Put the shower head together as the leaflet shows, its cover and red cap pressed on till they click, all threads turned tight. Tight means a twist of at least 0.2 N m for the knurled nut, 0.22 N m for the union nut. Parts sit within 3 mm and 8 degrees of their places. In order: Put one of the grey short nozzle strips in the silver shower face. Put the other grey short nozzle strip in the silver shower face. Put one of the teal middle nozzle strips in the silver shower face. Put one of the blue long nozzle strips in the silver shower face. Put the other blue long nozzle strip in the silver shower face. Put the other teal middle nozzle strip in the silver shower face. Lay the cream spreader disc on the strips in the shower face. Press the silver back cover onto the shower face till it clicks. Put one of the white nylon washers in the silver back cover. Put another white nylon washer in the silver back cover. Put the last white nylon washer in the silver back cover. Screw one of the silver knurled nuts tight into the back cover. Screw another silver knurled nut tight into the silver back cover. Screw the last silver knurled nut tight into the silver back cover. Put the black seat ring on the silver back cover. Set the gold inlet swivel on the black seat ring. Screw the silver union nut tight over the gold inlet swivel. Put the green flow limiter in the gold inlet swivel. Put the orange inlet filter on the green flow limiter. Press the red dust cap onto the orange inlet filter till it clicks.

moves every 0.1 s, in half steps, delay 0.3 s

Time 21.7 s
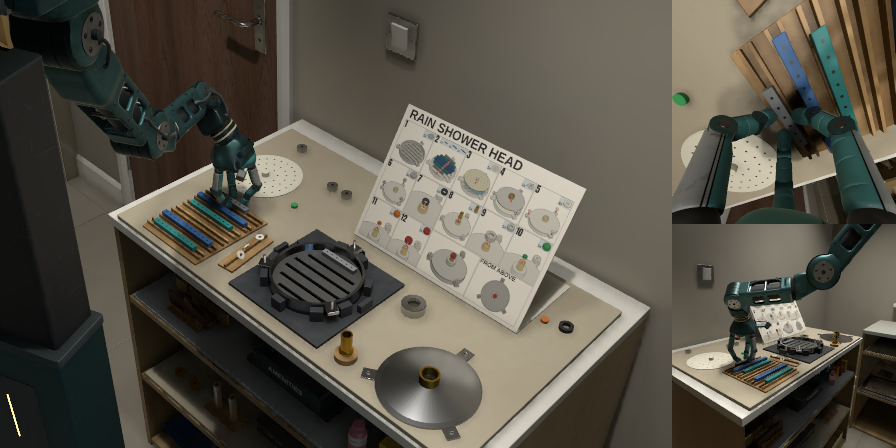C538 R449783637500600500403500523020t500482653i516509653m485509653e416707580

Rt500502499i495497498m503498498
Rt500503498i493496497m504498497
hold
hold
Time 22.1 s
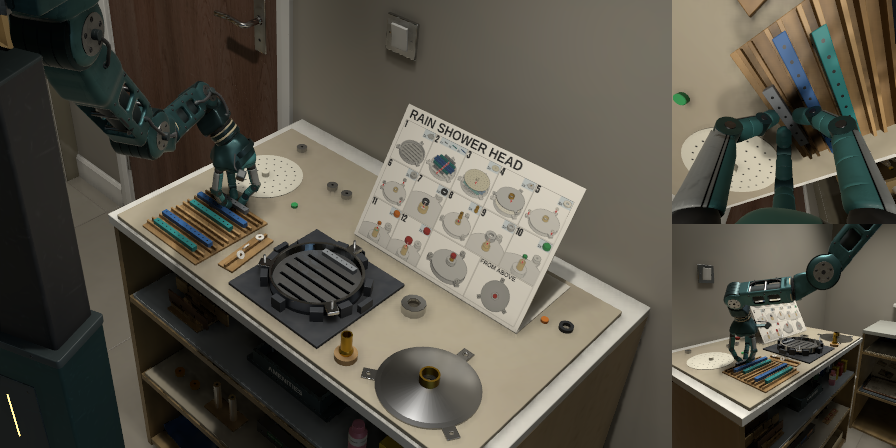C538 R449783637500600500403500523016t500484653i517510653m489507653e416707580

R500482500
R502462499
R506440491
R512426479498500501500
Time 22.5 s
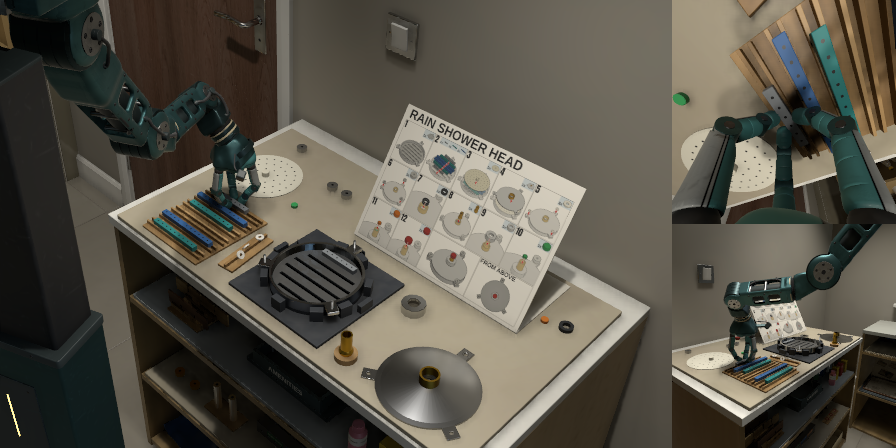C538 R449782637500600500403500523014t500486652i517510653m489506652e416707579

R526442448497500502500
R542466419495500504500
R551486404494500505500
R553496403494500505500
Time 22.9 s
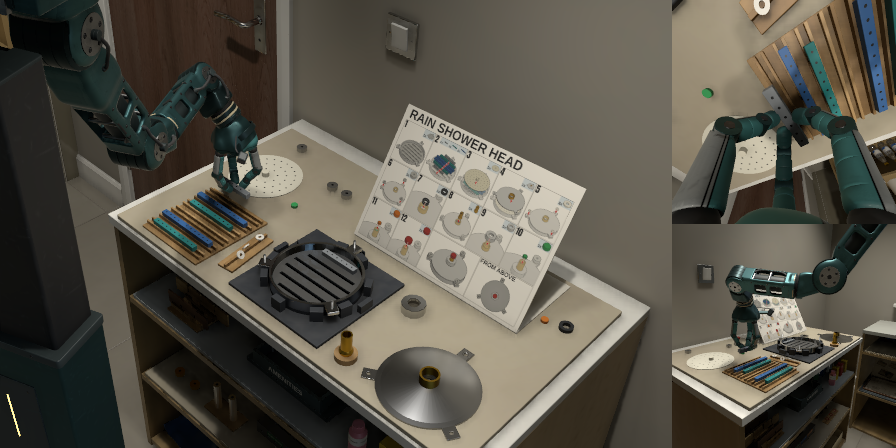C538 R452769631500600499403500523014t500486652i517510653m489506652e416711572

R551502404495500504500
R549502406495502504500
R551500404494502502500
R551500404494500502500
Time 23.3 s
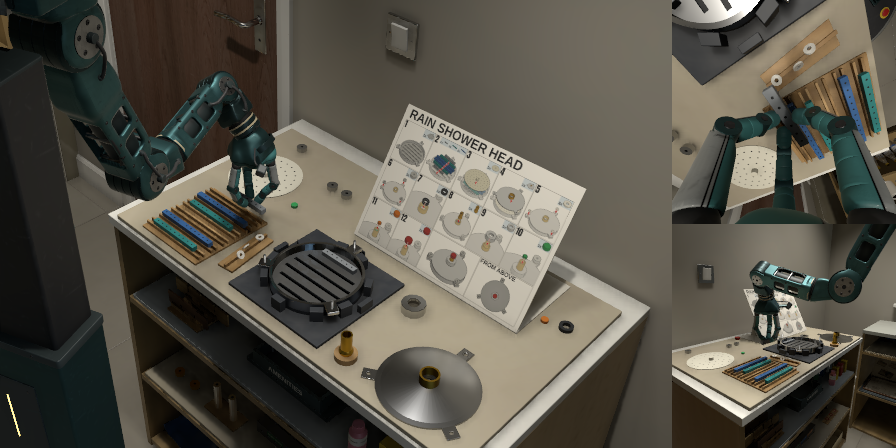C538 R463767610496600496403497523014t500486652i517510653m489506652e418717559

R551500404495500504500
R551500404495500504500
R551502404494500502500
R549508408494502502500
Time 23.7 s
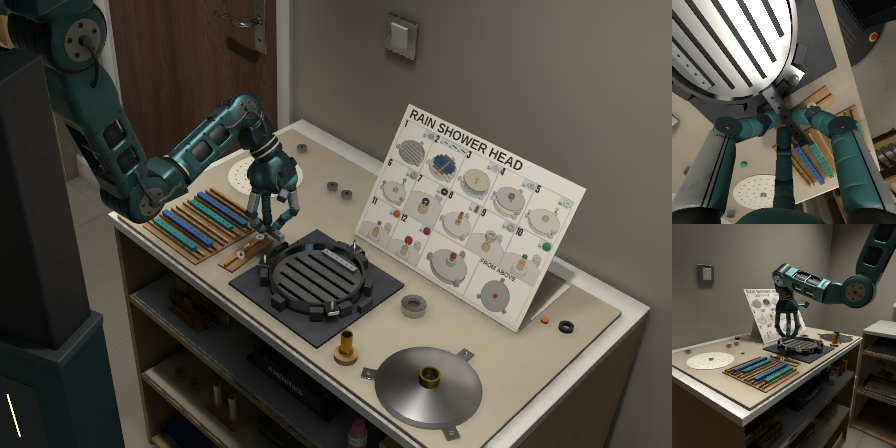C538 R474767588493599493403495524014t500486652i517510653m489506652e418719548

R539530426
R529548446496500501500
R516550471
R505540494
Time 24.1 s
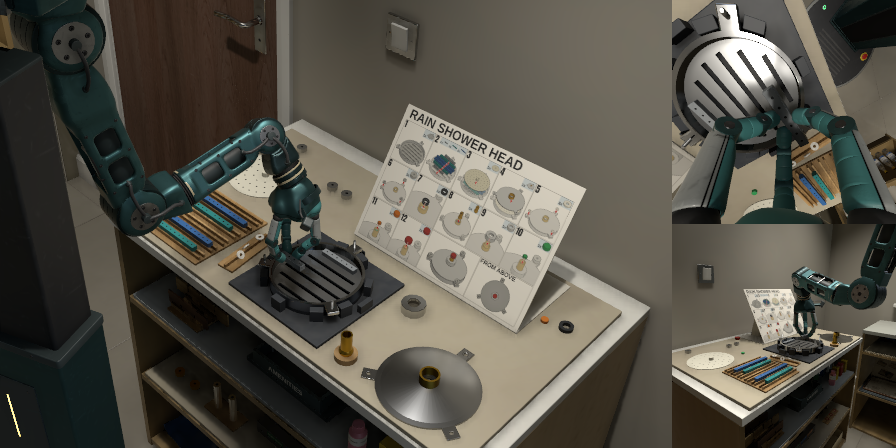C538 R484770569491599490403493525014t500486652i517510653m489506652e419720543

R500522500
R498508501
hold
hold
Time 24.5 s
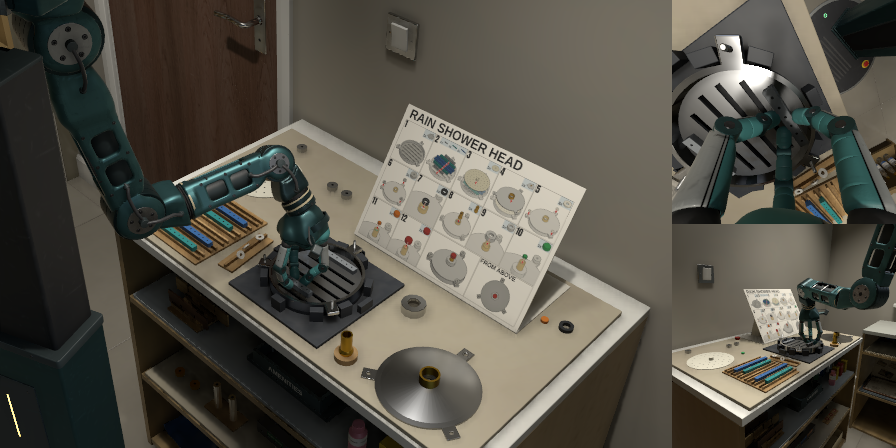C538 R487778565490599488403494525014t500486652i517510653m489506652e419720542

R501504502497500502500
R501510502495500504500
R501512502
R500512500
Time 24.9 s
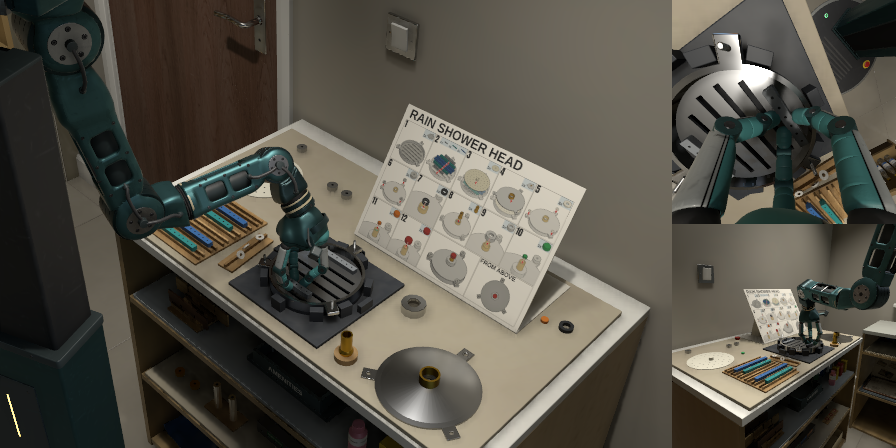C538 R486779565490599487403493525014t500486652i517510653m489506652e419720542

R499512498
R499510498
R500508500
hold
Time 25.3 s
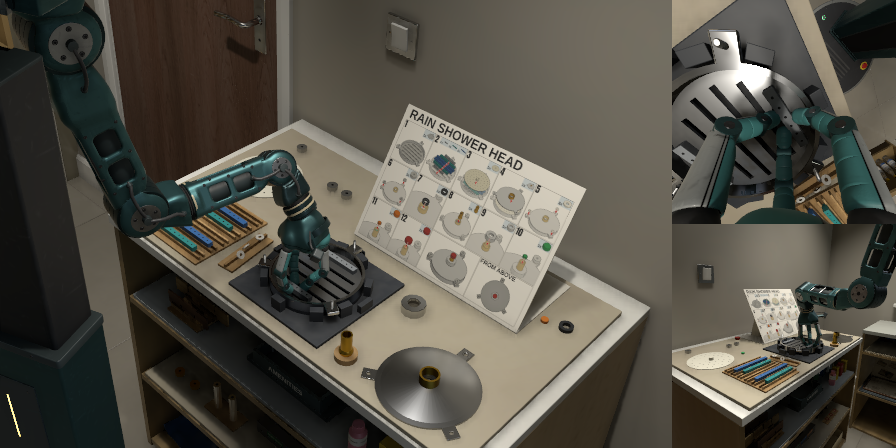C538 R486782565489598486403493525014t500486652i517510653m489506652e420720543

hold
R500500500
Rt500499500i495497498m500500499
Rt500495500i499499499m496503500
R497498500t500492501i502501500m493504501
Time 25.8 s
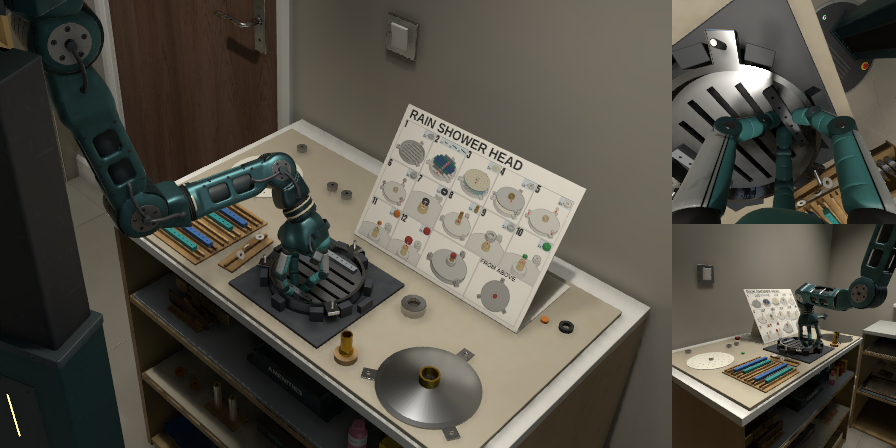C538 R487782565489598486403493525014t500486651i517510653m489506652e420720543

R498488501t500492501m493504501
R500478500i502501500m494504501
R502472499m497502500
R500472500498502501500t500500501m499500500
